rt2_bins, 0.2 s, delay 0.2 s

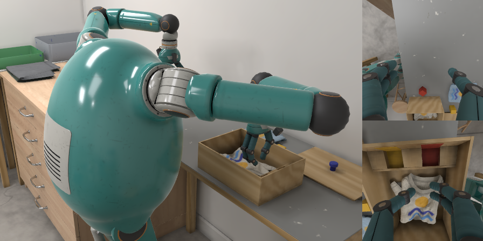R 325 -228 97, 1 -1 -100, -100 1 -1, 28, tips 0 -23 146, 12 22 147, -12 22 147. L 340 263 197, 0 1 -100, 100 -8 0, 105, tips 0 62 146, 12 -60 147, -12 -61 147. Base. Camera -504 -937 677, 55 73 -40, 80 -60 1

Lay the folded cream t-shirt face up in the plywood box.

0 128 127 124 128 128 128 197 128 128 128 128 128 128 128 128 128 128 128 128 128 128 128 41 128 128 128 128 128 128 128 128 128 128 128 128
